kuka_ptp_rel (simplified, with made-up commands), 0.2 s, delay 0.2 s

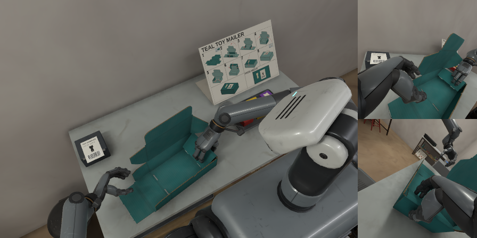R joints 48 54 -75 102 101 -42 -60, 456 -74 58, 0 7 -100, -15 99 7, 47, tips 17 15 123, 26 78 124, 6 78 124, -13 40 67. L joints -6 66 -14 102 130 -42 -18, 468 264 149, -13 -81 -57, -98 20 -7, 50, tips 17 -14 124, 27 -80 124, 6 -80 125, -16 -80 121. Torso joints 748. Base. Camera -31 251 1074, 56 -25 -79, -48 -87 -7

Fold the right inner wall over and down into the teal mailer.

R: PTP_REL {A1 0.07, A2 0.07, A3 0.03, A4 0.10, A5 0.02, A6 -0.05, A7 0.10}
R: GRIP(46.3)
L: PTP_REL {A1 2.33, A2 5.25, A3 -3.78, A4 6.07, A5 -6.85, A6 0.36, A7 -1.50}
L: GRIP(49.7)
SET_torso({t1 -1.0})
